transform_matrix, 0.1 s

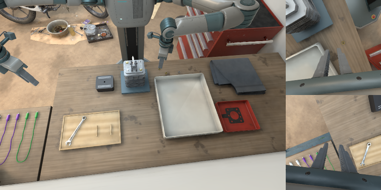R 559 -511 226, 0 0 -100, 52 85 0, 33. L 436 148 109, 0 0 -100, -95 32 0, 23. Base. Camera 973 -44 813, -43 7 -90, 12 99 2
right matrix: -0.854 0.520 0.001 0.559 0.520 0.854 -0.002 -0.511 -0.001 -0.001 -1.000 0.226; gripper: 0.033
left matrix: -0.325 -0.946 -0.002 0.436 -0.946 0.325 -0.001 0.148 0.001 0.001 -1.000 0.109; gripper: 0.023
base: 0.000 0.000 0.000

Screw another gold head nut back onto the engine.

right matrix: -0.854 0.519 0.000 0.559 0.519 0.854 -0.003 -0.510 -0.002 -0.002 -1.000 0.227
left matrix: -0.052 -0.999 -0.002 0.433 -0.999 0.052 -0.001 0.188 0.001 0.002 -1.000 0.058
